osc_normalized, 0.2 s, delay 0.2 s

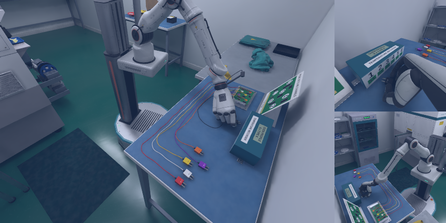R 772 -285 8, 52 7 -85, 12 -99 -1, 14, tips 25 41 155, 24 92 157, 9 61 105, -14 57 94, -30 55 85. Base. Camera 628 -949 615, -25 67 -70, 92 39 3

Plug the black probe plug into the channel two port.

[0.000, 0.000, 0.000, 0.000, 0.000, 0.000, 0.92, 0.000, 0.000, 0.000, -0.001, -0.019, 0.001, 0.000, 0.000, 0.000, 0.000, 0.000, 0.000, 0.000, 0.000, 0.000, 0.000, 0.000, 0.000]
